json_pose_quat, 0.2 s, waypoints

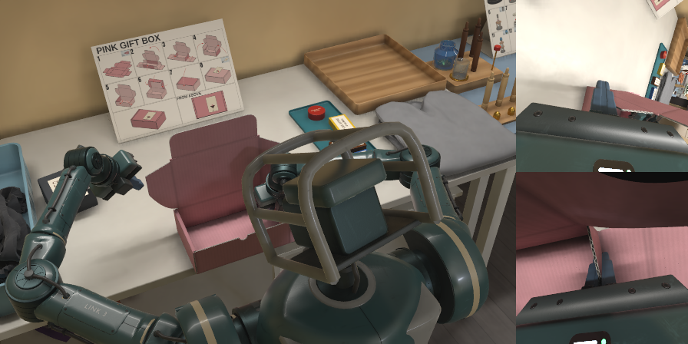R 549 -103 797, 35 2 -94, 2 -100 -1, 2. L 620 212 950, 40 -50 -77, 3 -83 55, 0. Base. Camera -465 311 1823, 73 -27 -63, -38 -92 -4
{"right": {"position": [0.549, -0.103, 0.797], "rotation": [0.006, -0.984, -0.011, -0.180], "gripper": 0.002}, "left": {"position": [0.620, 0.212, 0.950], "rotation": [0.280, 0.938, 0.071, 0.194], "gripper": 0.000}, "base": [0.000, 0.000, 0.000]}

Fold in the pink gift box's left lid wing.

{"right": {"position": [0.547, -0.104, 0.778], "rotation": [0.006, -0.985, -0.021, -0.170], "gripper": 0.000}, "left": {"position": [0.614, 0.187, 0.948], "rotation": [0.279, 0.938, 0.070, 0.195]}}
